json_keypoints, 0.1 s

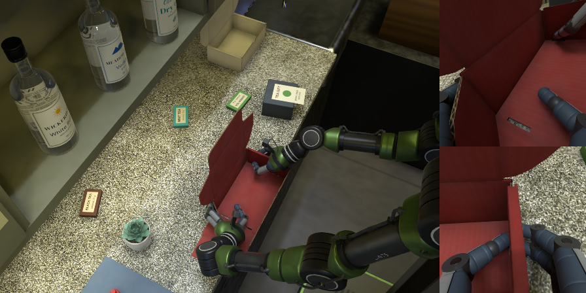R 535 -121 24, 68 -8 -73, -1 -100 9, 3, tips 0 -10 142, 12 11 144, -12 9 144. L 551 79 28, 55 -77 -33, -83 -45 -34, 65, tips 0 42 145, 12 -40 146, -12 -40 146. Base. Camera 253 672 1287, 27 -51 -82, -88 -47 0
{"right": {"points": [453.2, -112.2, 111.1, 534.9, -110.1, 22.4, 534.6, -132.9, 24.6], "thumb": [0.0, -10.1, 142.0], "index": [11.5, 10.7, 144.5], "middle": [-11.5, 9.2, 144.4]}, "left": {"points": [485.4, 170.9, 68.0, 516.2, 59.7, 14.1, 586.4, 97.6, 42.8], "thumb": [0.0, 41.7, 145.2], "index": [11.5, -39.9, 146.1], "middle": [-11.5, -40.4, 146.2]}, "base": [0.0, 0.0, 0.000]}

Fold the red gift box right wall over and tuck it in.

{"right": {"points": [446.1, -110.7, 93.2, 533.9, -110.9, 10.8, 533.5, -130.8, 12.8], "thumb": [0.0, 11.6, 130.5], "index": [11.5, -11.4, 132.4], "middle": [-11.5, -13.8, 131.5]}, "left": {"points": [481.2, 170.3, 61.4, 508.6, 58.7, 3.3, 586.0, 99.6, 36.7], "thumb": [0.0, 52.5, 145.3], "index": [11.5, -37.3, 146.5], "middle": [-11.5, -40.5, 146.1]}, "base": [-0.1, -0.1, 0.000]}
